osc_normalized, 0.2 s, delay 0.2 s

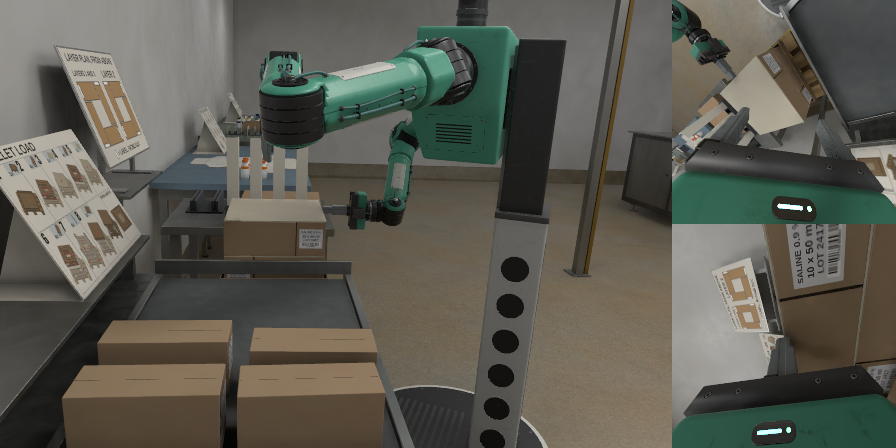R 447 -79 886, 88 47 1, 1 0 -100, 0. L 448 214 1102, 18 -38 -91, 34 89 -30, 99. Base. Camera -154 1406 1267, 34 -90 -26, -93 -37 4

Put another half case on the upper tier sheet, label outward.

[-0.036, -0.012, -0.002, 0.000, 0.000, 0.000, 1.00, -0.144, 0.252, -0.097, 0.028, 0.057, 0.097, -0.81, 0.000, 0.000, 0.000]
